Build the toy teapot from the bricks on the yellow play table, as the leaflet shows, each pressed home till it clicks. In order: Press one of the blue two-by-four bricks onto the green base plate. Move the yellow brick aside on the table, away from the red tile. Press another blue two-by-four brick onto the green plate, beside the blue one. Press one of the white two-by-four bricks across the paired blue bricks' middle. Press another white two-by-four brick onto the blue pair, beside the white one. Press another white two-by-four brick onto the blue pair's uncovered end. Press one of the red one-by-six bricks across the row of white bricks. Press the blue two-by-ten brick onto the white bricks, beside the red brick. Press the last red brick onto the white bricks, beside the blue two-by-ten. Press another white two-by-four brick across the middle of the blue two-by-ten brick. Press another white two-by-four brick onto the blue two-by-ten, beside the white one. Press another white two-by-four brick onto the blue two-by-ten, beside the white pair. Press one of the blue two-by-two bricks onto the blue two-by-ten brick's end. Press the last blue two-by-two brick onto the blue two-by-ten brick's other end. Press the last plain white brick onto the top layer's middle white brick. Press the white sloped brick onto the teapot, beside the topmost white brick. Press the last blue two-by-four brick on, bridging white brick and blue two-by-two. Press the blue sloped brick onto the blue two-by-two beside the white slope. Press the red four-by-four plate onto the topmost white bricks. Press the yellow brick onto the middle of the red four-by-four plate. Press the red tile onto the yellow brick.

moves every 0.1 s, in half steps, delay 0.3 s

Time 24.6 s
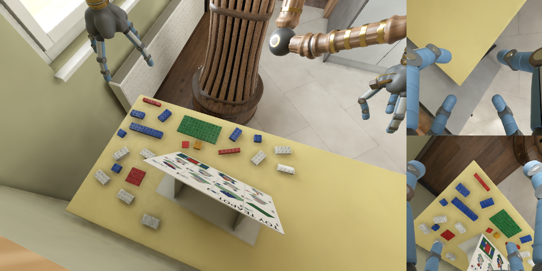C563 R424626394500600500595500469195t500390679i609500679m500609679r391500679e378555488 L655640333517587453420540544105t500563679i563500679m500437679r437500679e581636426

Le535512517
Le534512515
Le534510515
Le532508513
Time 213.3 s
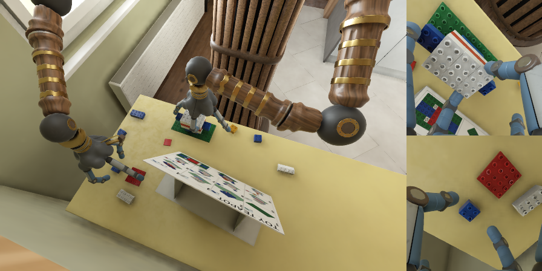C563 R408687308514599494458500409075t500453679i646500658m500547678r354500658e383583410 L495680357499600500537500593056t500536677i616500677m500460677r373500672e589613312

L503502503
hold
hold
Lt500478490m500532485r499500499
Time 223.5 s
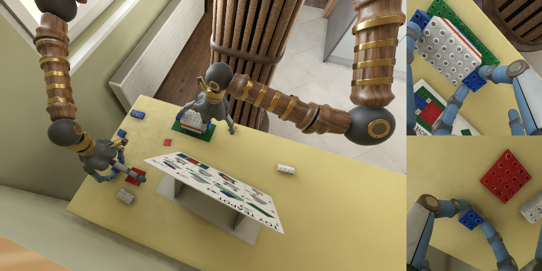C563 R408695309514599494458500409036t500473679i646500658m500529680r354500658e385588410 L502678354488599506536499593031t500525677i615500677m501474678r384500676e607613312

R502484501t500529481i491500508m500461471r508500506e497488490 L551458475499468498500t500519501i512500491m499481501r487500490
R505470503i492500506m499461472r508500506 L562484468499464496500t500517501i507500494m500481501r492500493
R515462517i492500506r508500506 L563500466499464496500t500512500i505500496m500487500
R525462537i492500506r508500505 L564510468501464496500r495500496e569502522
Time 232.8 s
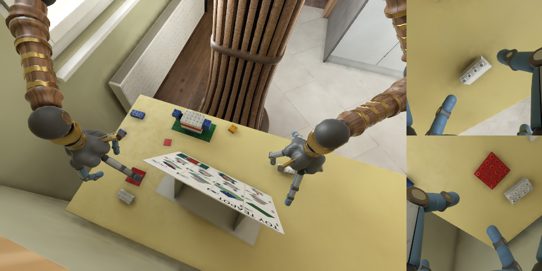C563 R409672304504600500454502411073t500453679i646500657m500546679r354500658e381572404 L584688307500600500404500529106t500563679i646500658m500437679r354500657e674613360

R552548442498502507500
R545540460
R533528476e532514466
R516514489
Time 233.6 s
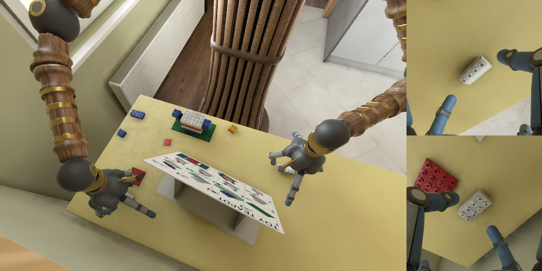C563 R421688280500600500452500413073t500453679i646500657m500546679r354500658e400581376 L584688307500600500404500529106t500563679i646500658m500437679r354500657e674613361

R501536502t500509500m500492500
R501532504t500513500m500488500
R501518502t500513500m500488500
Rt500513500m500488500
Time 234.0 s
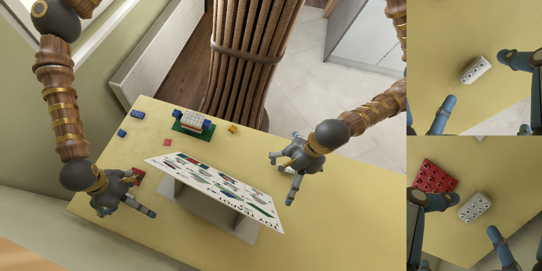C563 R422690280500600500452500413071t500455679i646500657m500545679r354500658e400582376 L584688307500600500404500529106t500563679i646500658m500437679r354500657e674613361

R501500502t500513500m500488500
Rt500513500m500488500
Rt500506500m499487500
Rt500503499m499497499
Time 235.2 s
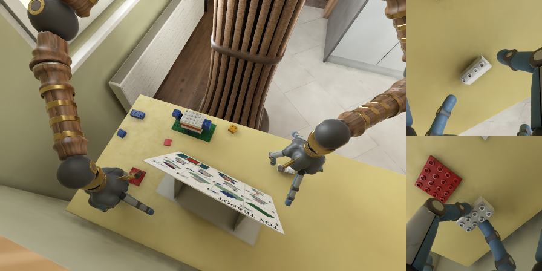C563 R420686282499600500455499411024t500480678i637500664m500524679r363500664e399581377 L584688307500600500404500529106t500563679i646500658m500437679r354500657e674613361

R461430554502464499500i492500505r508500505e460456549
R486436562502464499500i492500505r508500505e463460552
R512446572502464499500i491500504r509500504e467466553
R539462574502464499500i492500504r508500504e475474544
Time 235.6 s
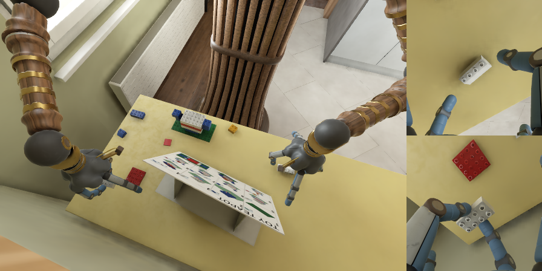C563 R410670292500600499477499403024t500480678i628500670m500524679r372500671e388571388 L584688307500600500404500529106t500563679i646500658m500437679r354500657e674613361

R559474571502464499500e482482534
R572488565502464499500e489490522
R577496562502464499500e495496512
R581498559502464499500e499496502
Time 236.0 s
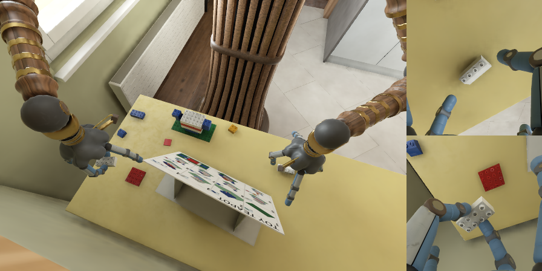C563 R415659307499600499505499400024t500480678i618500676m500524679r382500676e380563401 L584688307500600500404500529106t500563679i646500658m500437679r354500657e674613361

R581498559502464499500e500500500
R581498559501464498500e501502498
R579500559501464498500e504498491
R578500557502464499500
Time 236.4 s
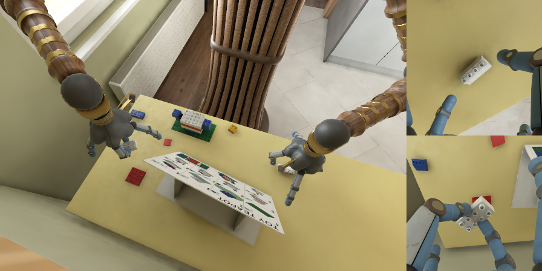C563 R432658320499600499532499405024t500480678i616500677m500524679r384500677e378561405 L584688307500600500404500529106t500563679i646500658m500437679r354500657e674613361

R580500557502464499500
R581500559501464498500
R579500559502464499500e512502470
R579500559502464499500e515500463
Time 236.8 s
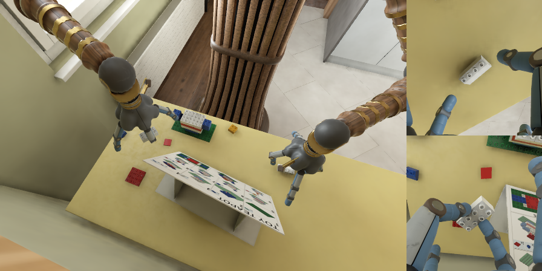C563 R449658333499600499557500418024t500480678i616500677m500524679r384500677e378560404 L584688307500600500404500529106t500563679i646500658m500437679r354500657e674613360

R580502557502464499500e516508460
R578508557502466499500e523518456
R576516558502466499500e526522453
R568532552500468500500e529530455
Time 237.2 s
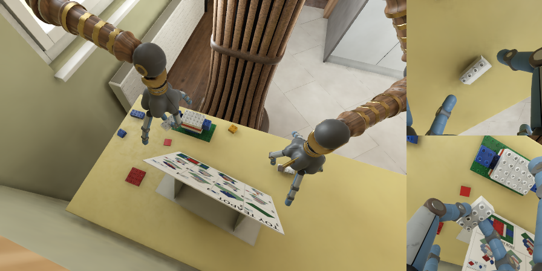C563 R467659345500600499578500437024t500480678i616500677m500524679r384500677e380561398 L584688307500600500404500529106t500563679i646500658m500437679r354500657e674613360

R558544544499474498500e532536460
R539544529501484498500
R516536514500492500500
R504520507500498500500
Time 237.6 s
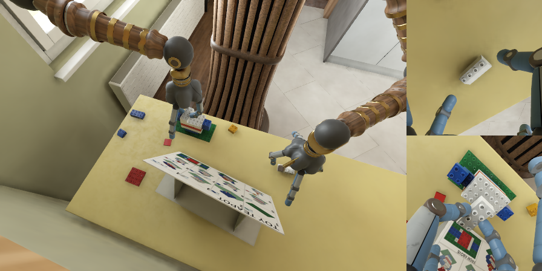C563 R483664357499600499591500459024t500480678i616500677m500524679r384500677e387566388 L584688307500600500404500529106t500563679i646500658m500437679r354500657e674613360

R499506504
hold
hold
R500504500
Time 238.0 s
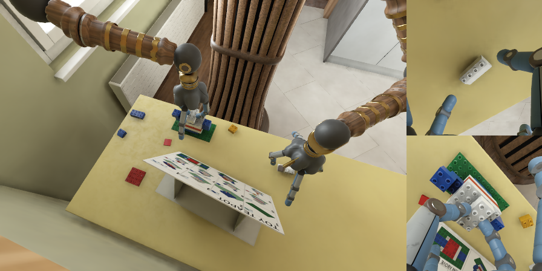C563 R487671360500600500593500464024t500480678i616500677m500524679r384500677e390572384 L584688307500600500404500529106t500563679i646500658m500437679r354500657e674613360

R500508500499502498500
R498508501
R498504501
R498504501
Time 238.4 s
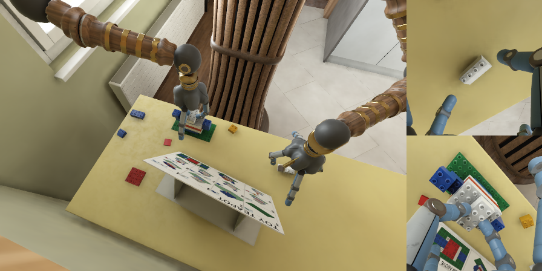C563 R487672360500600500593500464024t500480678i616500677m500524679r384500677e390572384 L585688307500600500404500529106t500563679i646500658m500437679r354500657e674613360

R496504499
R498504501
R502504501
R503502503
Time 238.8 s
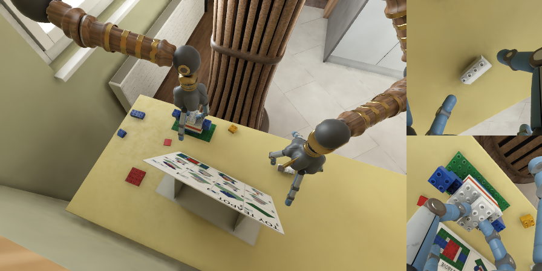C563 R487672359501600500593499463024t500480678i616500677m501524679r384500677e390573385 L585688307500600500404500529106t500563679i646500658m500437679r354500657e674613360

R502504506
R500504506
R498502507
R495504504
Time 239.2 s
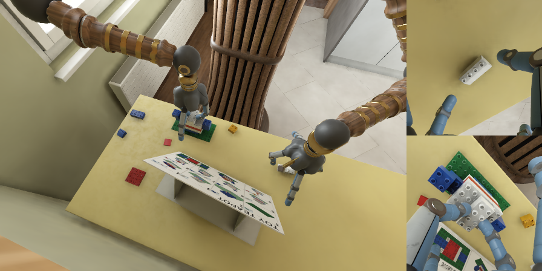C563 R487672359500600500593500463024t500480678i616500677m500524678r384500677e390573385 L584688307500600500404500529106t500563679i646500658m500437679r354500657e674613360

R496504501
R498506501
R501508502
R501516502
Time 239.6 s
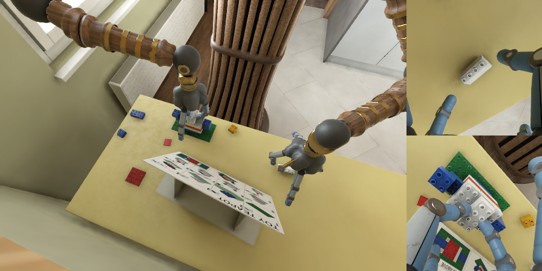C563 R487672359501600500593499463024t500480678i616500677m501524678r384500677e390573386 L585688307500600500404500529106t500563679i646500658m500437679r354500657e674613360

R501524502
R501526502
R501528502
hold
Ri499500500m499461474
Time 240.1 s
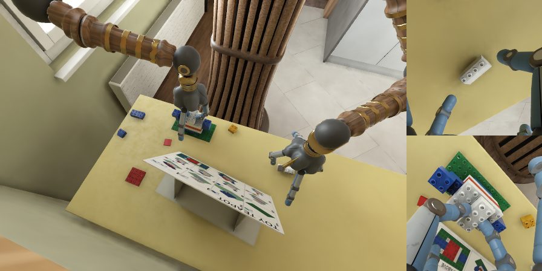C563 R487673359500600500593499463024t500480678i616500677m501524678r384500677e390573386 L584688307500600500404500529106t500563679i646500658m500437679r354500657e674613360

R499514502
R499506504
R499504504
hold
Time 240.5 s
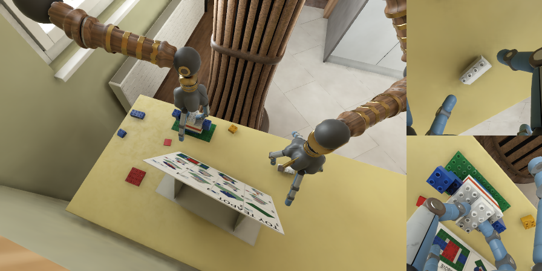C563 R487673359500600500593500463024t500479678i616500677m500522676r384500677e390574385 L585688307500600500404500529106t500563679i646500658m500437679r354500657e674613360

hold
R499498502
R499492502
hold
Rt500530480m500461472
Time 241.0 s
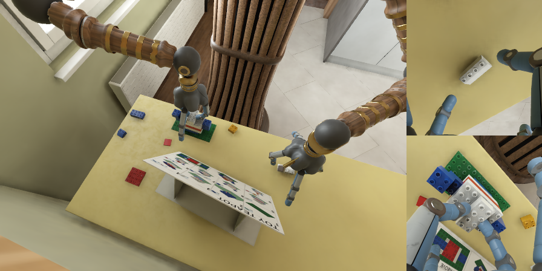C563 R487673359501600500593499463024t500479679i615500677m500523677r384500677e390574385 L585688307500600500404500529106t500563679i646500658m500437679r354500657e674613360

hold
R499498502
hold
hold
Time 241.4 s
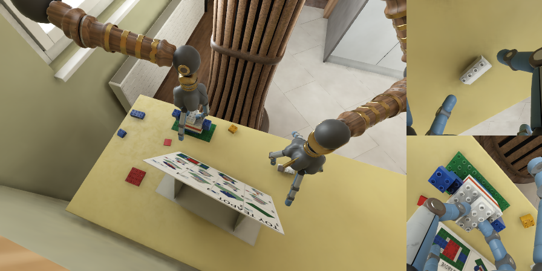C563 R487672359501600500593499463024t500479679i615500677m500523677r384500677e390573385 L584688307500600500404500529106t500563679i646500658m500437679r354500657e674613360

R501502502
R501504502499498498500
R501506504
R499506502499500498500
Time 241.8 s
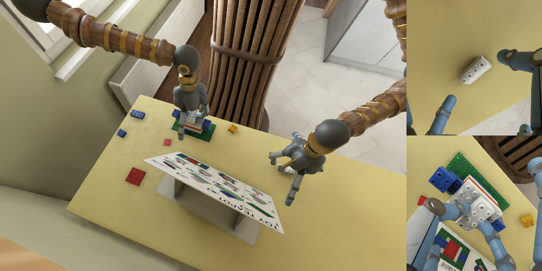C563 R487672359501600500593499463024t500479679i615500677m500523677r384500677e390573386 L584688307500600500404500529106t500563679i646500658m500437679r354500657e674613360

hold
R498502499
R500502500
R502502501
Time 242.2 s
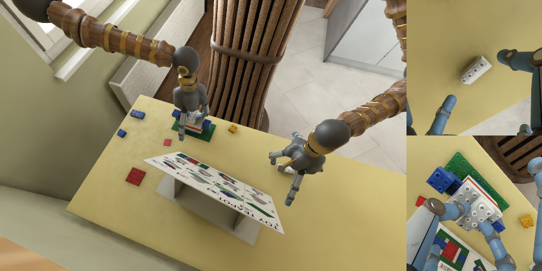C563 R487673359502600500593498464024t500479679i615500677m500523677r384500677e390574386 L584688307500600500404500529106t500563679i646500658m500437679r354500657e674613360

R505502503
R504500505
R500500508
R496502507
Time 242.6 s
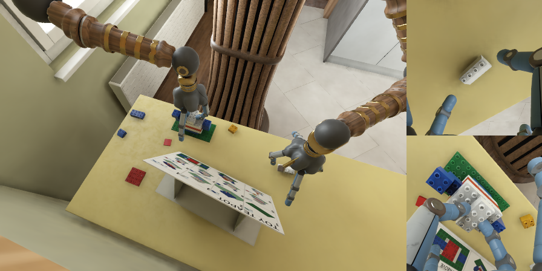C563 R487673359502600500593498464024t500479679i615500677m500523677r384500677e390574387 L584688307500600500404500529106t500563679i646500658m500437679r354500657e674613360

R494502502
R495502497
R499504498
R502506501
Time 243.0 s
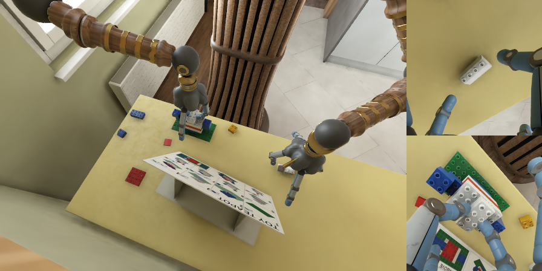C563 R487673360502600500593498464024t500479679i615500677m500523677r384500677e389574387 L585688307500600500404500529106t500563679i646500658m500437679r354500657e674613360

R502514501
R501522502
R501524502
R502524501
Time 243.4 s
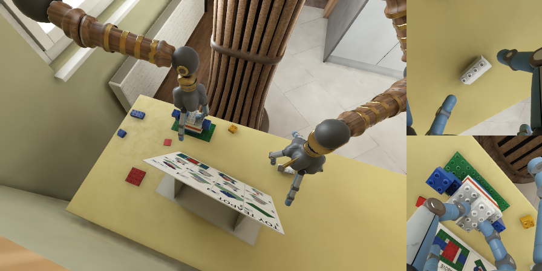C563 R487673360502600500593498464024t500479679i615500677m501522677r384500677e389574387 L584688307500600500404500529106t500563679i646500658m500437679r354500657e674613360

R502524501
R502522501
R502514501
R501506502
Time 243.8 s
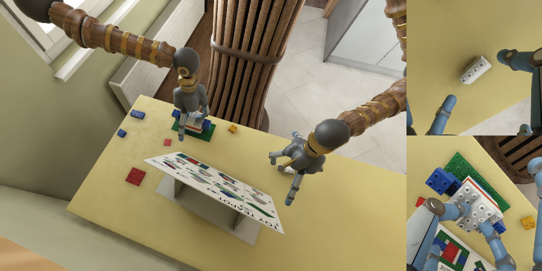C563 R487674360501600500593499464024t500479678i615500677m501523677r384500677e390574386 L584688307500600500404500529106t500563679i646500658m500437679r354500657e674613360

R501504502
hold
hold
hold
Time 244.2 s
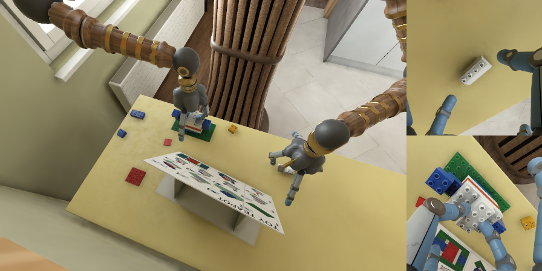C563 R487674360501600500593499464024t500479678i615500677m501523677r384500677e390574386 L584688307500600500404500529106t500563679i646500658m500437679r354500657e674613360

R500512500501500496500
R500520500500500492500
R500526500500500494500
R500532500
R502532499
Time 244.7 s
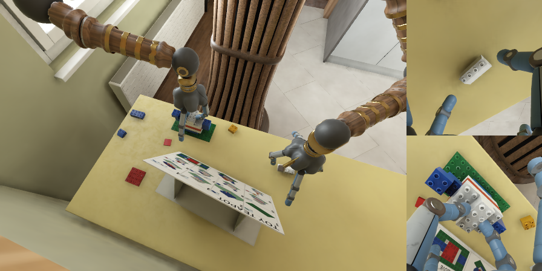C563 R487674360502600500593498464024t500479678i615500677m501523677r384500677e389574387 L585688307500600500404500529106t500563679i646500658m500437679r354500657e674613360

R502530499
R502516499e499504504
R502504501e497496503
R502502501
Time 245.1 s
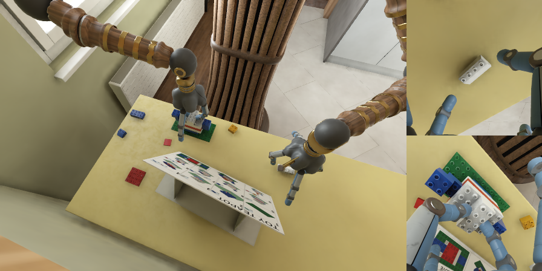C563 R486674360503600501593497464024t500481676i615500677m501525677r384500677e389574388 L584688307500600500404500529106t500563679i646500658m500437679r354500657e674613360

hold
hold
hold
R501502502t500522487m500468481
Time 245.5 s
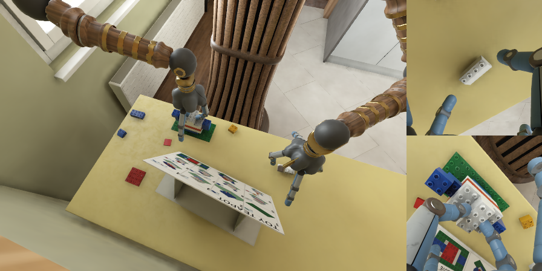C563 R486674360504600501593496464024t500480677i615500677m501524677r384500677e389573388 L584688307500600500404500529106t500563679i646500658m500437679r354500657e674613360

R501500502t500508496m500488495
Rt500499500m501500500
R501500502t500499500m500501500
R501500502t500499499m500502499
R501498502t500498499m500502499
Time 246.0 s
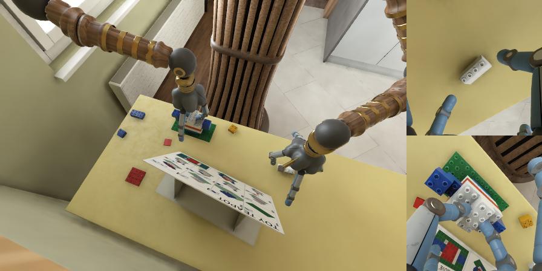C563 R487674359505600501593496464026t500479678i615500677m501525678r384500677e388573388 L585688307500600500404500529106t500563679i646500658m500437679r354500657e674613360

R501488502t500497499i502500499m500503499r498500499
R499478502t500497500m500502500
R499478502t500496501i507500497m500501501r493500497
R500480500t500496501i518500491r484500491
R500488500i520500488m500500501r481500489
